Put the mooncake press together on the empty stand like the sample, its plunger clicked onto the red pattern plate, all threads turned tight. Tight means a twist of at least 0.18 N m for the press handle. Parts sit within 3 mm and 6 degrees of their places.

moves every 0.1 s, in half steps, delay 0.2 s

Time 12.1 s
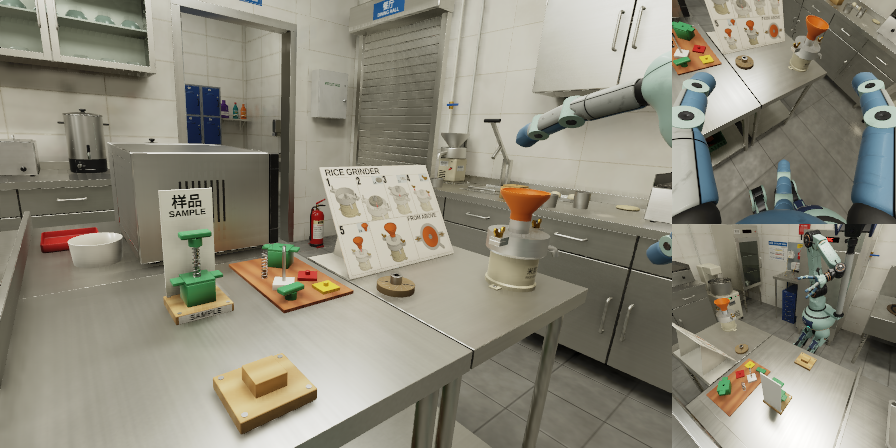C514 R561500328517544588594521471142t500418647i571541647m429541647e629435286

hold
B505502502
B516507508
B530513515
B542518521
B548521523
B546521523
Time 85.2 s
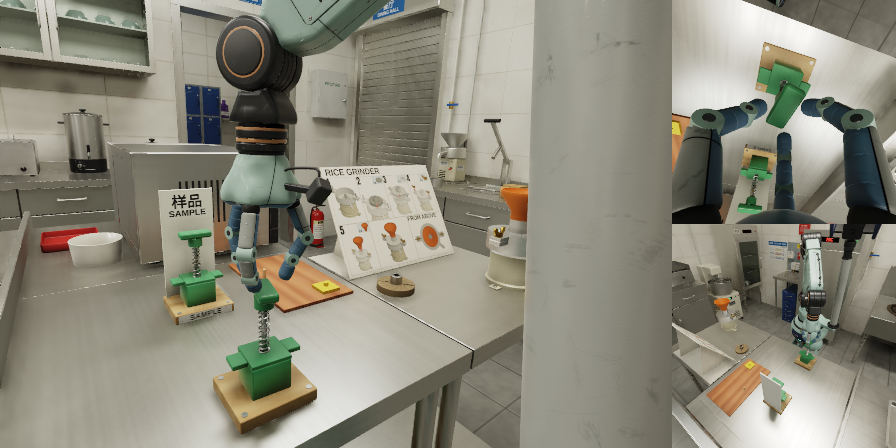C514 R477542359500600500412500452042t500471647i525515646m475515647e548435333

R500500506500382503500
R497500506501388501500
R497500503500402500500
R497502503500424500500
R500502503501458501500
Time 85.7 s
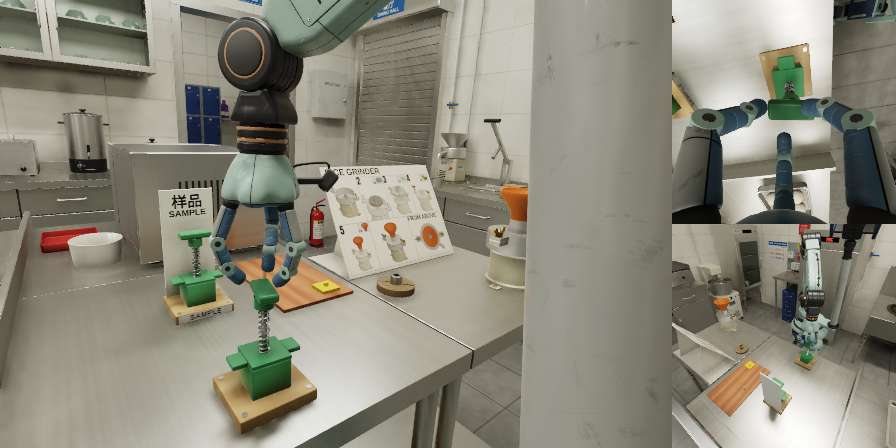C514 R477541360500600499502499400042t500471647i525515646m475515647e548435334

hold
R501498499500498500500
hold
hold
R500514500500498500500
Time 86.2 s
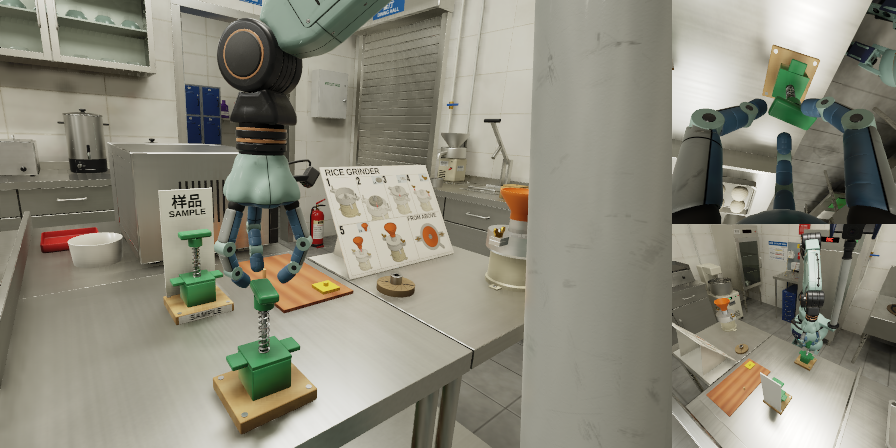C514 R477542361500600500537500407042t500471647i525515646m475515647e548435334

R501526501500496500500t500505500i496498500m504497500
R500524503
R499516501t500510500i491495500m509495500
Rt500505500i496497500m504498500
Ri496497500m505497500
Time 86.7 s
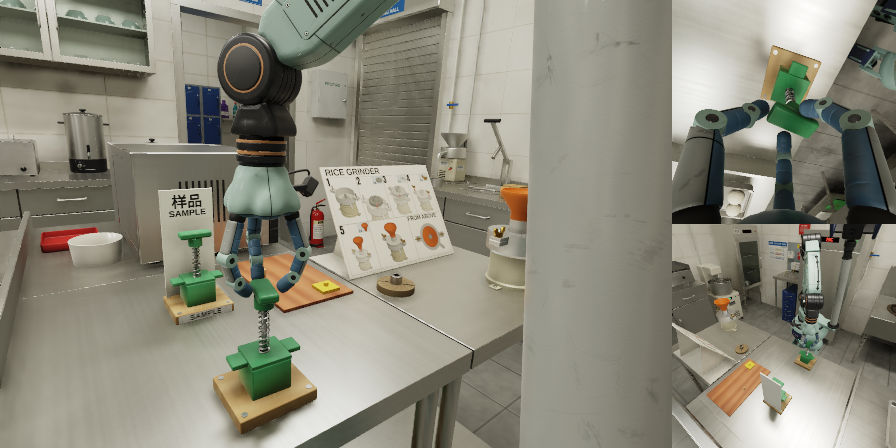C514 R477545361500600499539499408035t500475647i523513646m478513647e546436335

Rt500503498i497498498m504498498
Rt500507497i492496496m508496496
Rt500510495i488494494m512494494
R501502499500504500500m511494495
R503500500500528500500t500509497i489494495
R507500501500558500500t500508497
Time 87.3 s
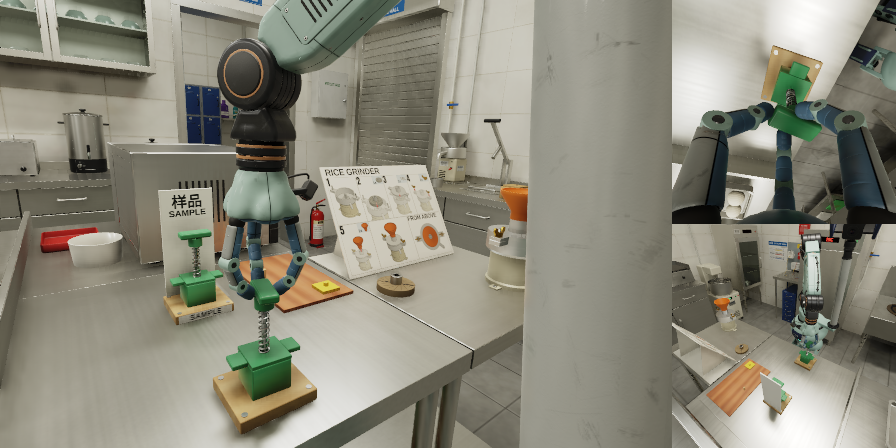C514 R477546361500600499539500408026t500480646i519511646m482511646e545436335

R510502501500586500500m510493495
R513502498499606499500
R513502496499614499500
R510502493499616499500
R508502491500614500500
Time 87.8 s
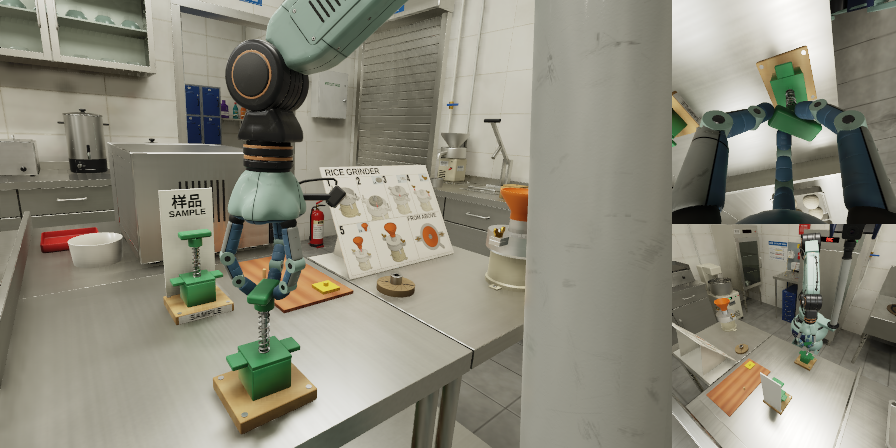C514 R479547361500600499469499405026t500480646i519511646m482510646e547435334

R507502490501616499500
R504502487499616499500
R501502487499614499500
R498502487500616500500
R497502486500616500500
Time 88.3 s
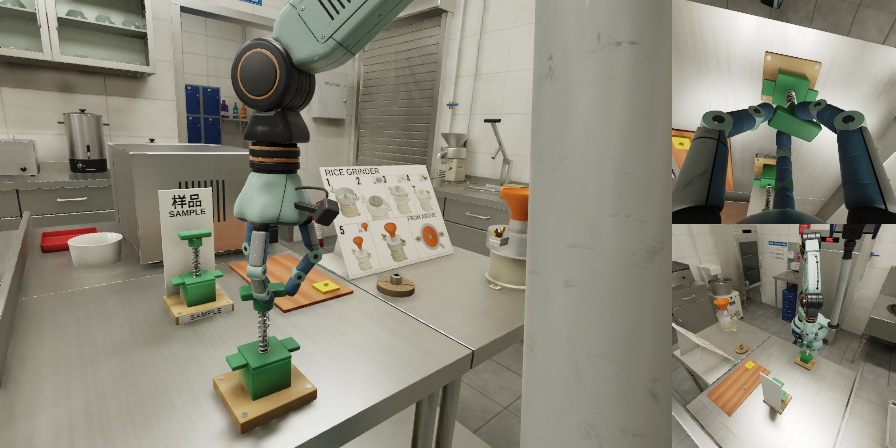C514 R481547358500600500402500482026t500480646i519511646m482510646e549435333

R494502489500614500500
R491502492500614500500
R489502492499614501500
R487502493499616501500
R486502497500616500500
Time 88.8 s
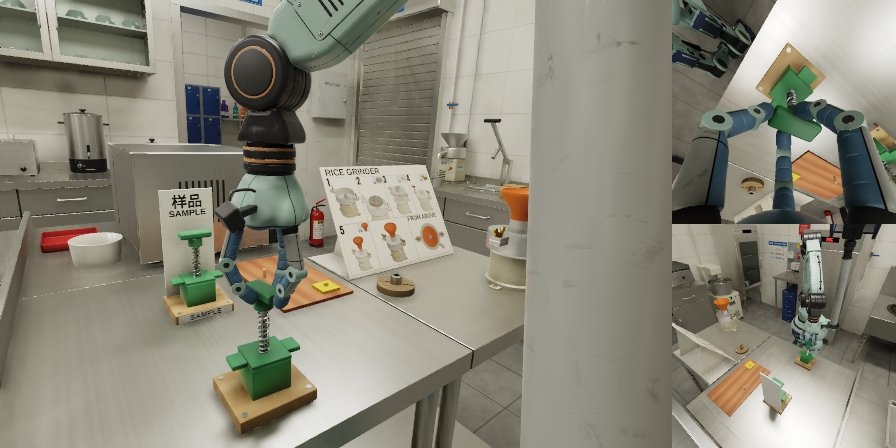C514 R480547355500600500438500579026t500480646i519511646m482510646e549435333

R486502500499616499500
R487502502500614500500
R489502506500614500500
R490500507500616500500i489496495m510494495
R490500510500616500500
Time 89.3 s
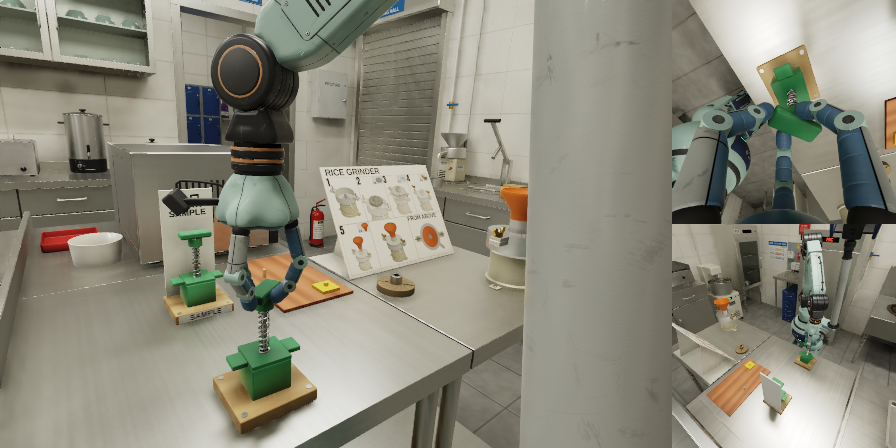C514 R477547355500600500540500592026t500480646i519511646m482510646e546435333

R493502513500614500500
R496502513500612500500
R499502510500596500500
R501502507500576500500t500506498i492496497m508496497
R501500504500542500500t500502499i497499499m503498499
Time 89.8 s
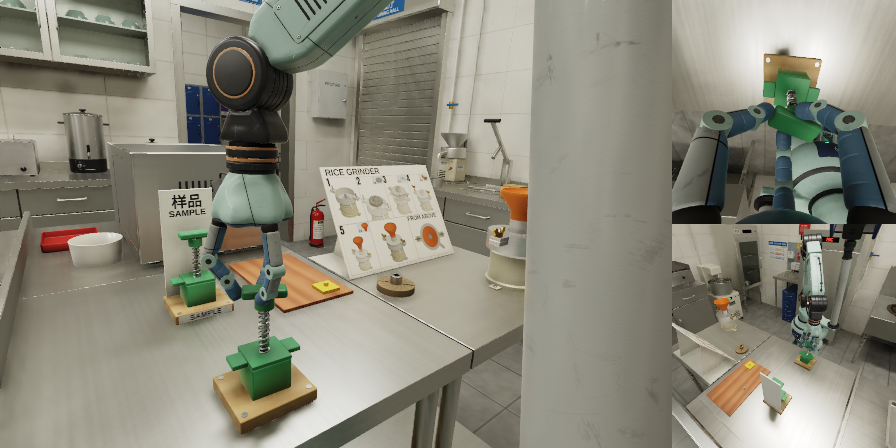C514 R475547358500600500599500510026t500480646i519511646m482510646e544436334

R500500500500514500500t500499500i501501500m499500500
Rt500497500i502502500m497501500
R500502500t500495500i504503500m496502500
Rt500493500i506504500m494504500
Rm496503500
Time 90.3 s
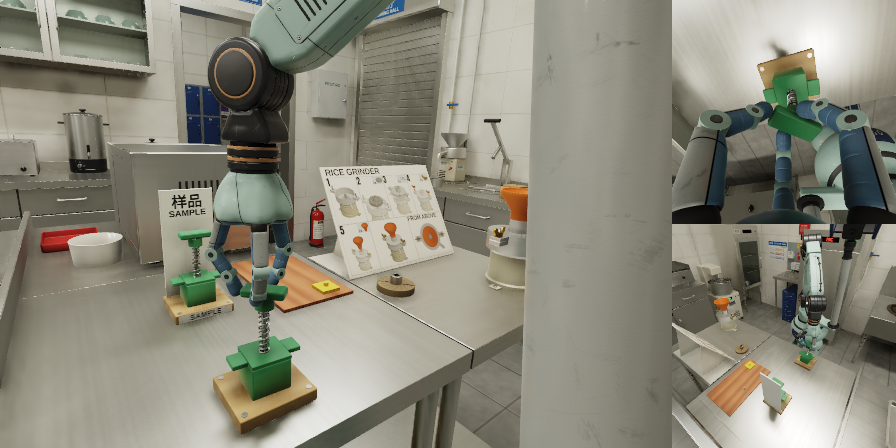C514 R475547358500600500599500484031t500477647i521512646m480511646e544436335

Ri502501500
R500498500500498500500
R500486500500488500500
R500474500500470500500
R500474500500434500500
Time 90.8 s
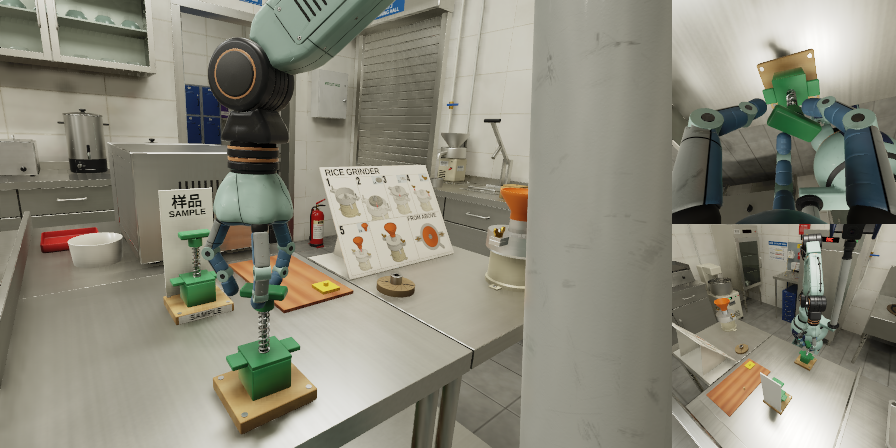C514 R475547358500600500599500486042t500471647i526515646m475514646e544436335

R500482500500404500500
R500492500500390500500
R500498500500388500500
R500500500500386500500
R500500500500388500500
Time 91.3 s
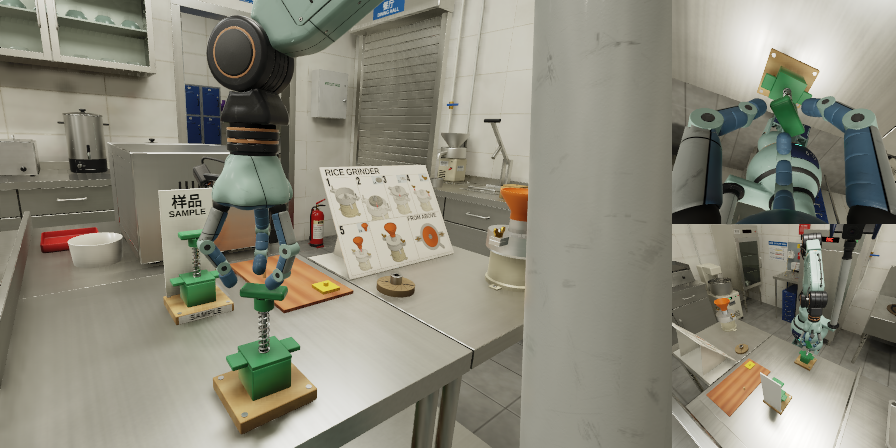C514 R475542358500600499582500558042t500471647i526515646m475514646e547435334

R500500500500388500500
R500500500500386500500
R500500500499386501500
R500500500499388501500
R500500500501388501500
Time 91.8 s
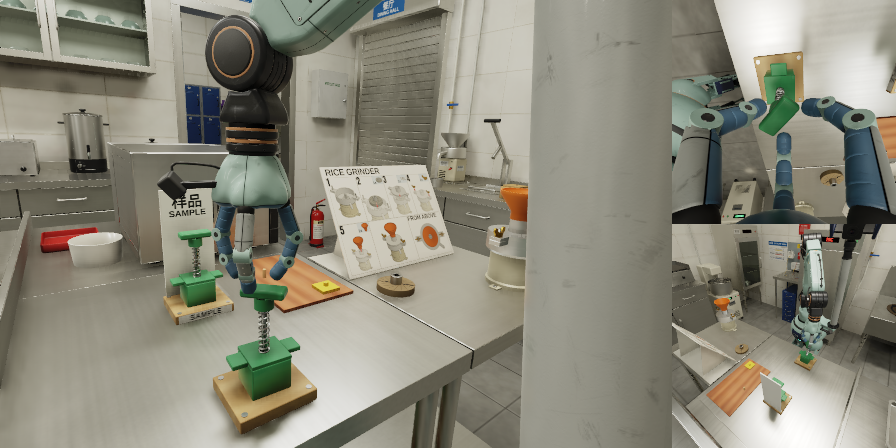C514 R475542358501600500489500599042t500471647i526515646m475514646e547435334

R500500500501386501500
R500500500500386500500
R500500500500388500500
R500500500500388500500
R500500500500388500500
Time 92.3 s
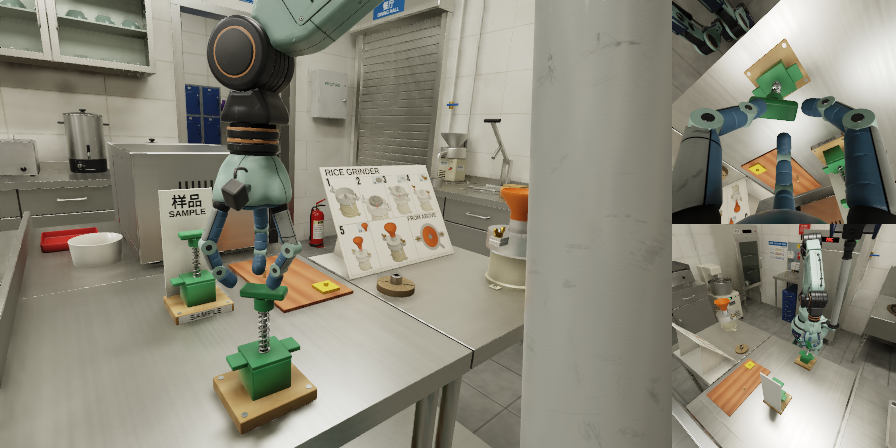C514 R475542358500600500408500539042t500471647i526515646m475514646e547435333

R500500500500386500500
R500500500500390500500
R500500500500406500500
R500500500500428500500
R500500500500460500500
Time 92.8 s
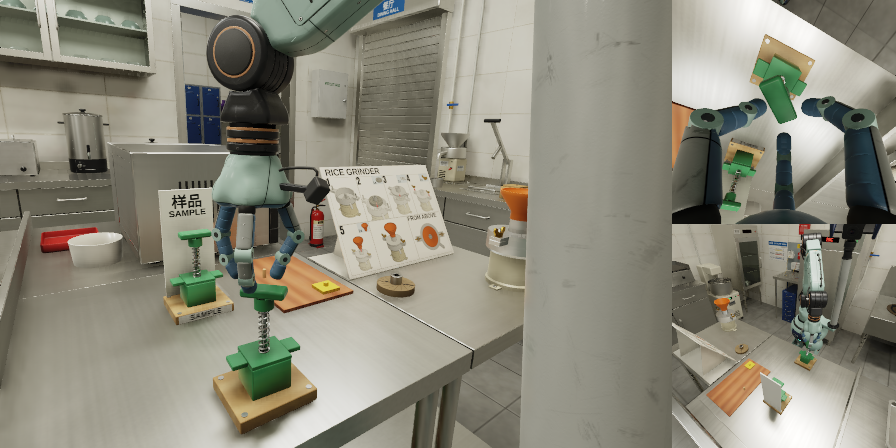C514 R475542358500600499419500441042t500471647i526515646m475514646e547435334

R500500500500486500500
hold
hold
R499514499501498501500
R499526499501496501500t500505500i497498500m504498500
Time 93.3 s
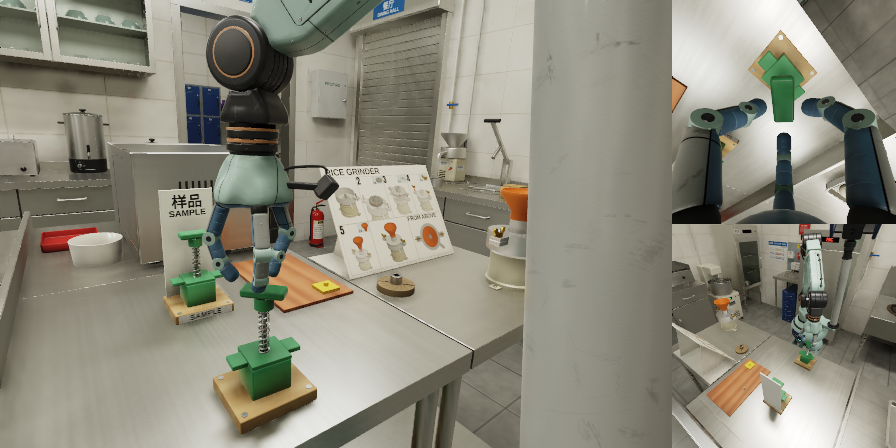C514 R475542358500600499437500423042t500471647i526515646m475514646e547435334

R499524499
R500516500t500510500i492495500m509495500
R500508500t500505500i491495500m504498500
Rt500499500i496498500m504498500
Rt500503499i499500499m503498499
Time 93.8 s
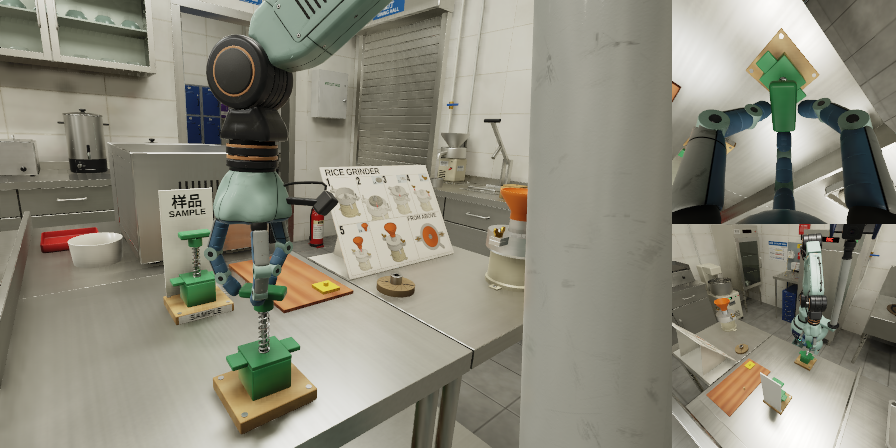C514 R475547358500600500438500421030t500478647i521512646m481511647e545436334

Rt500507497i496498497m507496497
Rt500510496i492495496m509495495
R500500500499504499500
R500500503499526499500t500508497
R501500507500554500500i491494496
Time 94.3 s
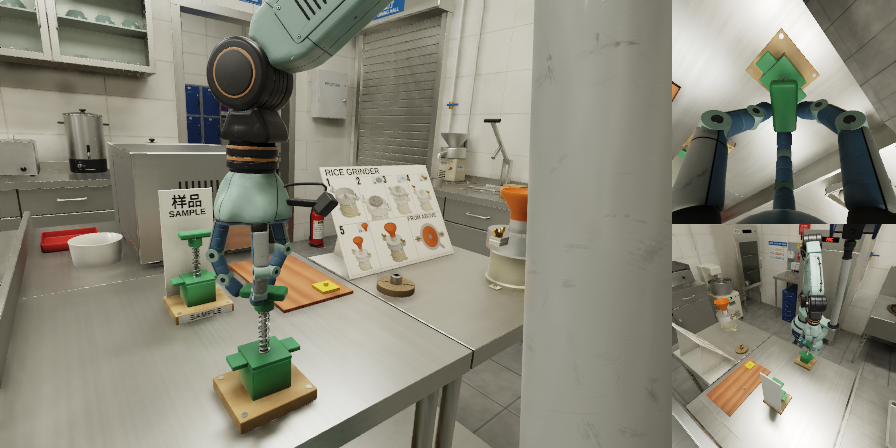C514 R475547358500600500438500422027t500479646i519511646m483510646e544436334

R504500510500580500500m507494497
R507500510500600500500t500508497
R509502508500606500500t500509497i490494496
R510502507500608500500m508493496
R511502503499610499500
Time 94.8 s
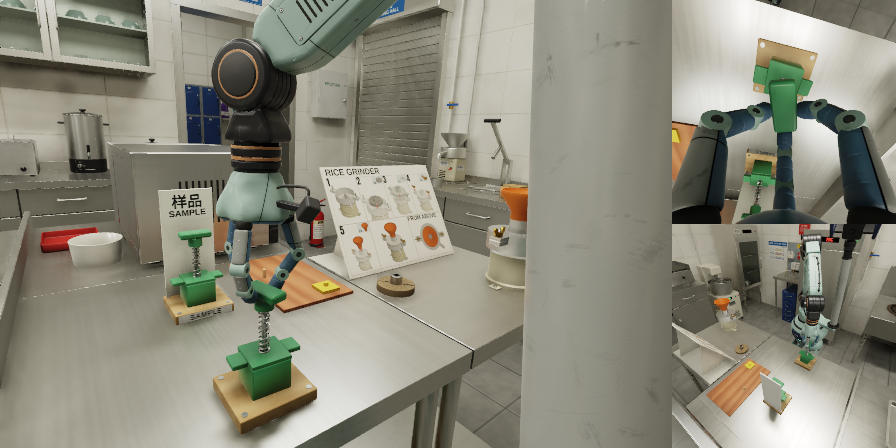C514 R476547360500600499403500476026t500479646i520511646m483511646e545436335

R511502500499608499500
R513502498501608499500
R511502497501606499500
R511502494500608500500
R510502493500608500500
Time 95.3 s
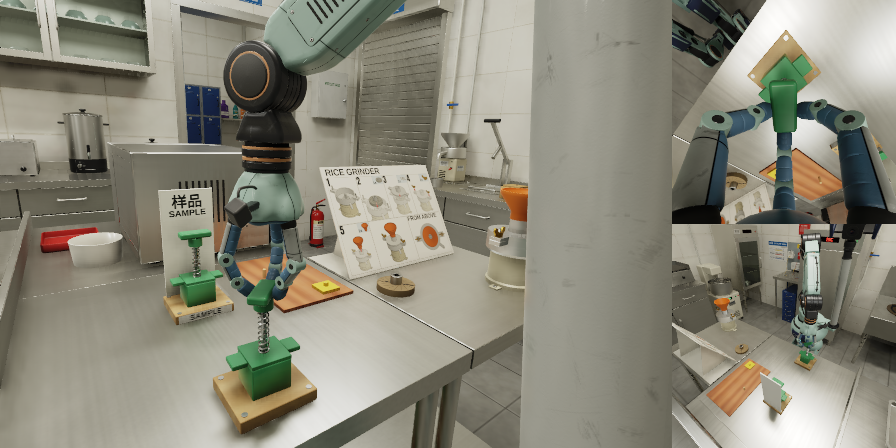C514 R479547361500600500429500570026t500479646i519511646m483510646e546435334

R507502490500608500500
R506502489500608500500
R503502489499608499500
R500502489499610499500
R498502487500608500500
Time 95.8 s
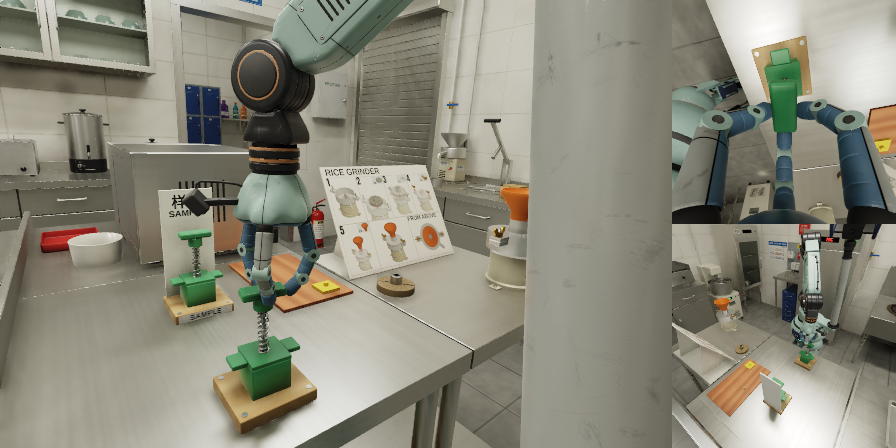C514 R481547359500600500522500598026t500479646i519511646m483510646e549435333

R496502487500608500500
R493502490500608500500
R491502492500606500500
R493502493500590500500
R493502496500568500500t500507497i493495496m506495497
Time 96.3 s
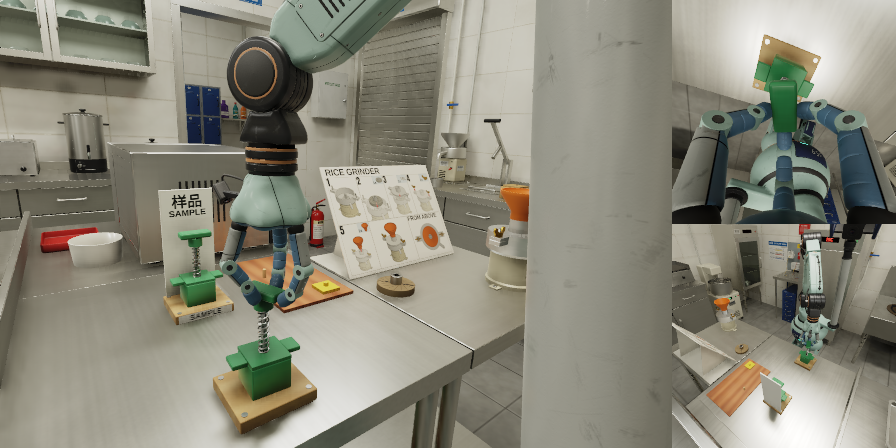C514 R481547356500600500594500533026t500479646i519511646m483510646e549435333

R494502497500540500500t500502499i498498499m502498499
R497502500t500499500i501501500m499501500
Rt500497500i502502500m497501500
Rt500495500i504502500m496502500
Rt500493500i506503500m493503500
